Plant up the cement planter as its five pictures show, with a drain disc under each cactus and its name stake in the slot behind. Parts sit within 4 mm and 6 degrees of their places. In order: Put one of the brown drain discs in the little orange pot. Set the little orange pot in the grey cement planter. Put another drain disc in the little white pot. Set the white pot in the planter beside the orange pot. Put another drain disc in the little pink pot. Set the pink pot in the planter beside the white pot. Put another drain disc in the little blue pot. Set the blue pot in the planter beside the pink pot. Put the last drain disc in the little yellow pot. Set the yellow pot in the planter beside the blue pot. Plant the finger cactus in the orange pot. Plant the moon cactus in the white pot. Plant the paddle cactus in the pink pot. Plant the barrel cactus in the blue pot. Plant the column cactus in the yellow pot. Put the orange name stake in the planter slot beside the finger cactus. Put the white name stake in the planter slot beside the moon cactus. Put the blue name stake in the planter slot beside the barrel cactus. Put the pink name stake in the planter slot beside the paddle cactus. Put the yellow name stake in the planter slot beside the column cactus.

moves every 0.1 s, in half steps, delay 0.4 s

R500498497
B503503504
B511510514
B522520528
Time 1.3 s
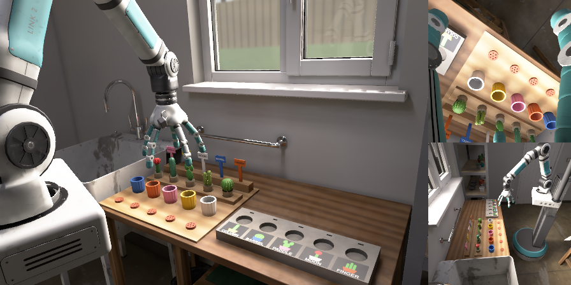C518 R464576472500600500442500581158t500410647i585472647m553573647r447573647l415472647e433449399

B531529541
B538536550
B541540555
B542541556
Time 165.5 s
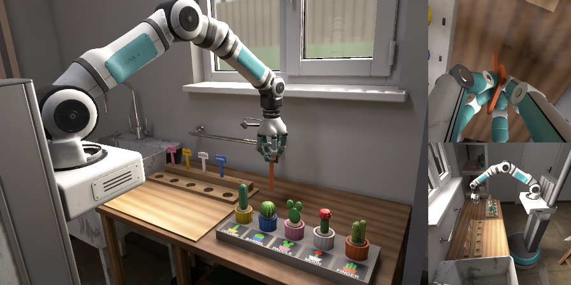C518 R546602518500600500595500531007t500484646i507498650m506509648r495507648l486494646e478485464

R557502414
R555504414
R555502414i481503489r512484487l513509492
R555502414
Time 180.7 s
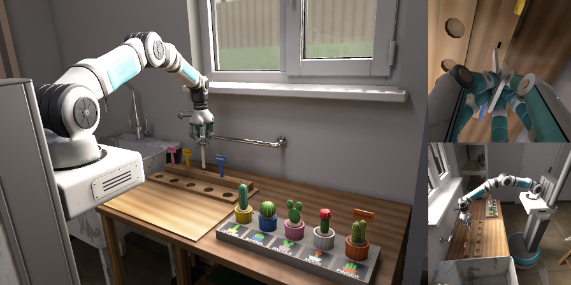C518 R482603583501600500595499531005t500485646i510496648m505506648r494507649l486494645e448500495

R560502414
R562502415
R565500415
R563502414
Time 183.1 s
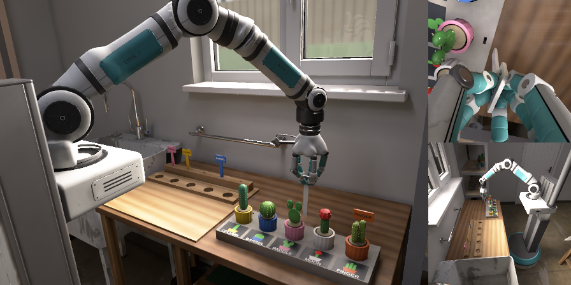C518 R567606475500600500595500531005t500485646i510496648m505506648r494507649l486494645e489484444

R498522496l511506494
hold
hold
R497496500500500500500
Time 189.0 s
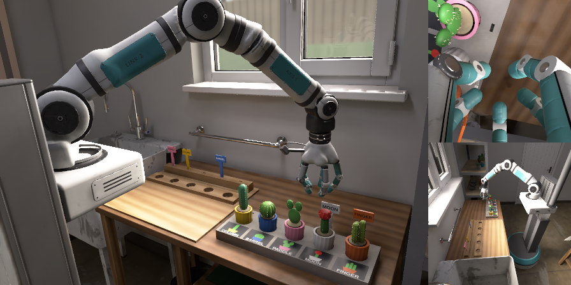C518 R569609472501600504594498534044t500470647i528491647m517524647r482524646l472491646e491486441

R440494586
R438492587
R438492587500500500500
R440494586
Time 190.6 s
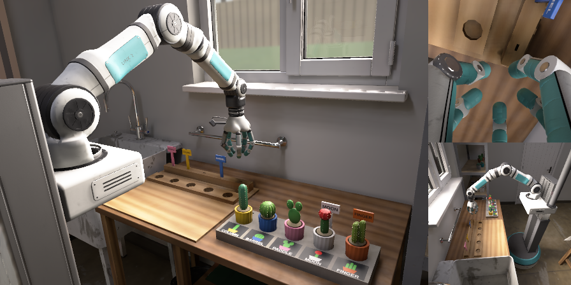C518 R515605550500600501595500532044t500470647i528491647m517524647r482524646l472491646e465487479

R471522541
R491530513
R501520499501502501500
hold
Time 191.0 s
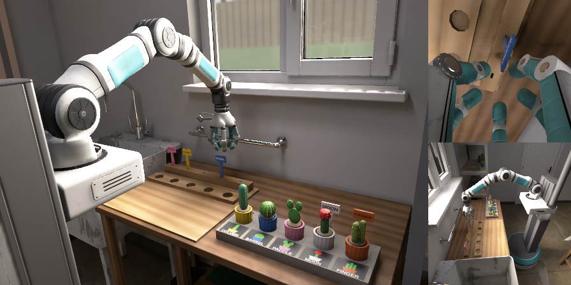C518 R502605569501600500595499531044t500470647i528491647m517524647r482524646l472491646e458495488

R500498497500500500500
R500498497
hold
hold
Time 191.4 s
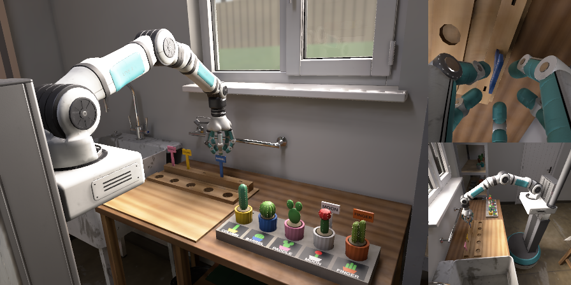C518 R499610573500600500595500530044t500470647i528491647m517524647r482524646l472491646e457501491

hold
R501496496
R504496496
R504498496
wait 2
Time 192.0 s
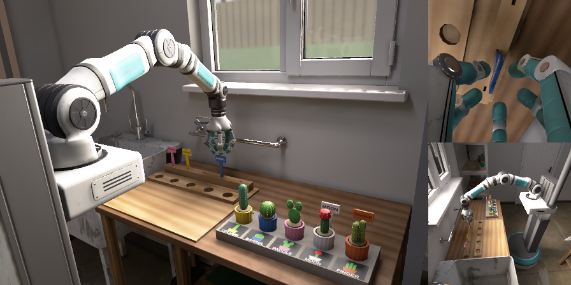C518 R499610573500600500595500531044t500470647i528491647m517524647r482524646l472491646e457501491

R498508496
R497518494
R498528496
R500530497
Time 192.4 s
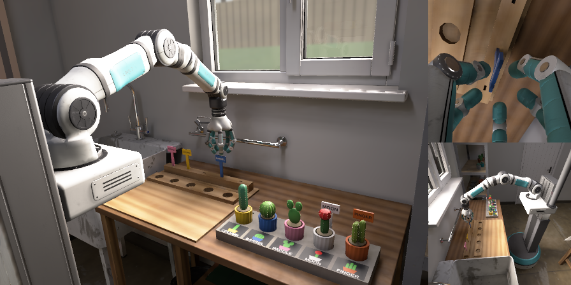C518 R500610572500600500595500531044t500470647i528491647m517524647r482524646l472491646e457501491

R500526497
R500520497
R500510497
hold
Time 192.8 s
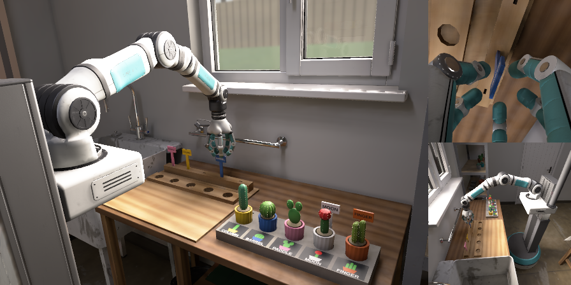C518 R499614572500600500595500531044t500470647i528491647m517524647r482524646l472491646e457504492

hold
Rt500502500i498501500m499499500r501499500l501500500
Rt500505500i495502500m497496500r503496500l504501500
Ri495502500
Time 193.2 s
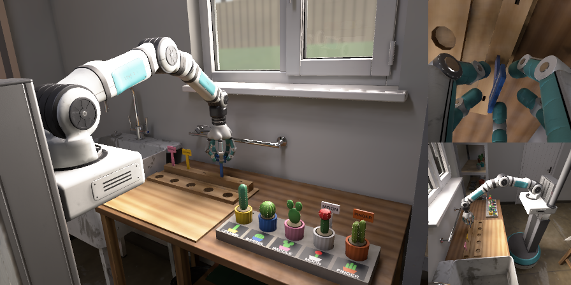C518 R499619572500600500595500531044t500470647i528491647m517524647r482524646l472491646e458507493

Rt500505500i494502500m497496500r503496500l504501500
Rt500505500i494502500m497496500r503496500l504502500
Rt500505500i494502500m497496500r503496500l504502500
Rt500505500i494502499m497496500r503496500l504502500
Rt500505500i494502499m497496500r503496500l505501500
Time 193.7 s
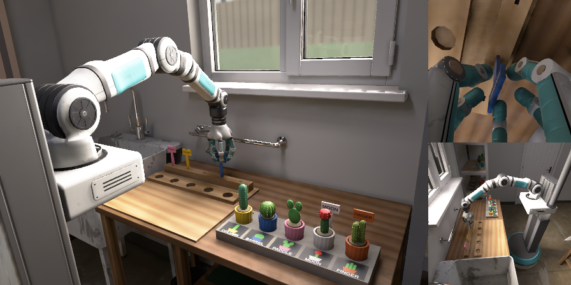C518 R499619572500600500595500531036t500474647i524492647m515521647r485521647l475492646e458507493

Rt500505500i494502500m497496500r503496500l505501500
Rt500505500i495501500m497495500r503496500l505501500
Rt500501500i495501500m497495500r503496500l505502500
Rt500499500i494501500m497495500r503495500l505502500
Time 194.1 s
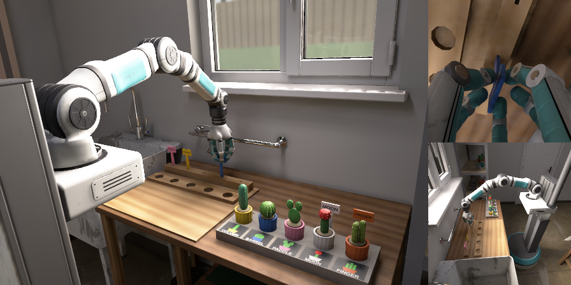C518 R499619572500600500595500531025t500480647i518495647m512517647r488517647l479494647e458507493

Ri493501499m496495499r503495499l503501499
Ri492501499m496495499r504494499l500500499
Ri491502500m496495499r504494499
Rm496494501r504494499
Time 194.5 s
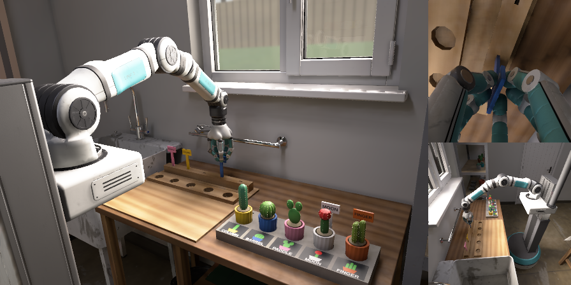C518 R499619572500600500595500531016t500483647i514497648m509512647r491513647l484495647e458507493

Rm495493501r505492501
Rt500505498i491503495m495493497r505493497l505503498
Rt500509495i485505490m493489489r508489490l511505494
Rt500513493i480507485m489485484r511485484l516507490
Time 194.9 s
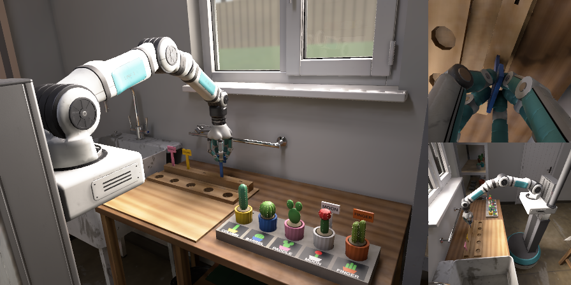C518 R499619572500600500595500531012t500482647i510497650m506509648r493510648l484493647e458507493

R500494497r511486486l515507491
R500478497i480506488
R501456496i480505490m490485489
R502430491t500510495
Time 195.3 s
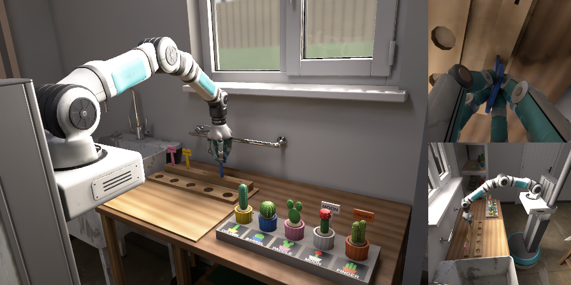C518 R499619572500600500595500531008t500483647i508497650m505508649r494508649l485493646e458507493

R505416483
R521434454i480505487l514507492
R537464422
R546488403
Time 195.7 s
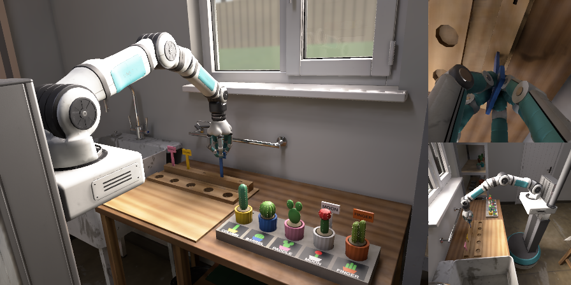C518 R499613572500600500595500531008t500484646i507498650m505508647r494508647l486494646e457504492

R548500400
R548506400
R546506401
R546504401
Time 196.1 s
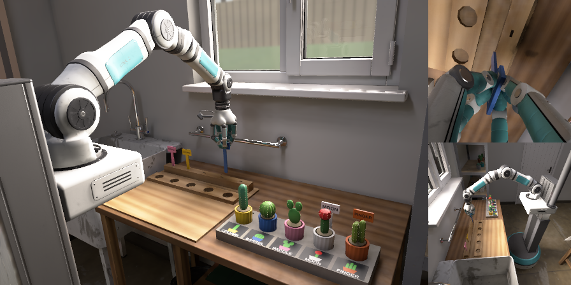C518 R505601560500600500595500531007t500484646i507498650m505508647r494507647l486494646e458490485

R546504401
R547504399
R548504400i479505487l513508492
R547504402
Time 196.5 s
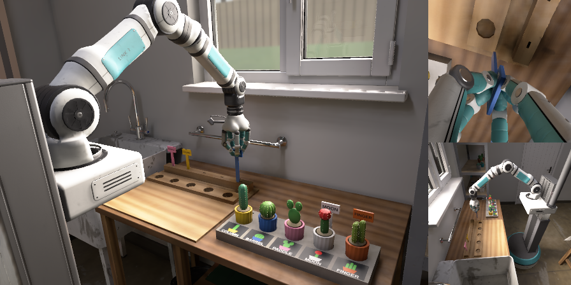C518 R516602538500600500595500531007t500484646i507498650m505508647r494507647l486494646e463481475

R546506401
R546506401
R547504402
R546506406
